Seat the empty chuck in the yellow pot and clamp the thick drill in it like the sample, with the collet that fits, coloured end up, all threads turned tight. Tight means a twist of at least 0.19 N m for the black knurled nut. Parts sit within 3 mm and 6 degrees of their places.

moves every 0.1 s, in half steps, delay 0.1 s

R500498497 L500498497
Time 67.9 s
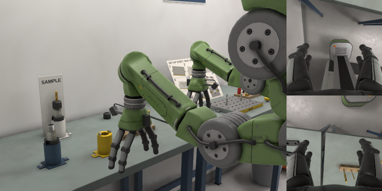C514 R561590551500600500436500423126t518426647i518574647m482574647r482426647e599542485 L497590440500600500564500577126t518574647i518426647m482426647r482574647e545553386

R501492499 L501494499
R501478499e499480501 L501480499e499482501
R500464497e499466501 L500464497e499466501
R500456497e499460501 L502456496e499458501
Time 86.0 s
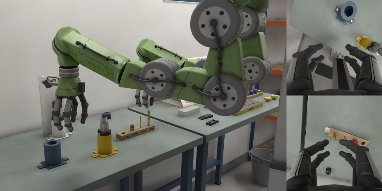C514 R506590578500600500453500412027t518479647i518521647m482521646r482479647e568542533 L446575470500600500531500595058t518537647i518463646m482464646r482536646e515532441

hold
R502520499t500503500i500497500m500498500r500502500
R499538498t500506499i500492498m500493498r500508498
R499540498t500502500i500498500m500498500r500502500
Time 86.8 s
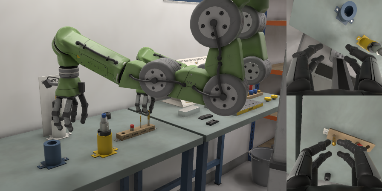C514 R506599577500600500452500412015t518484646i518515646m482515645r482485645e569547533 L446575470500600500531500595058t518537647i518463646m482464646r482536646e515532441

hold
Rt500502500i500497500m500498500r500502500
Rt500504500i500495500m500495500r500505500
Ri500495500
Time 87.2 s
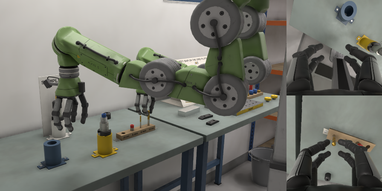C514 R506599577500600500452500412016t518484646i518516647m482517646r482484647e569547533 L446575470500600500531500595058t518537647i518463646m482464646r482536646e515532441

Rt500504500i500495500m500496500r500505500
Rt500504500i500496500m500495500r500504500
Rt500501500i500497499m500498499r500502499
Rt500505498i500491496m500491497r500509497
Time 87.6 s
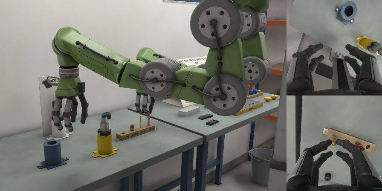C514 R506599577500600500452500412008t518488646i518512647m482511646r482489646e569547533 L446575470500600500531500595058t518537647i518463646m482464646r482536646e515532441

Rt500510495i500484492m500485493r500515493
R502494499t500513494i500481491m500483492r500518492
R502472499
R502446499
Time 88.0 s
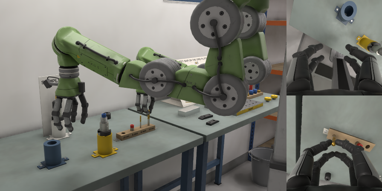C514 R506595577500600500452500412004t518489646i518509645m482506644r482495644e568546533 L446575470500600500531500595058t518537647i518463646m482464646r482536646e515532441

R498424492t500512495
R492410484e484464505
R481410469e476470503
R470420455e473464498 Le498502501
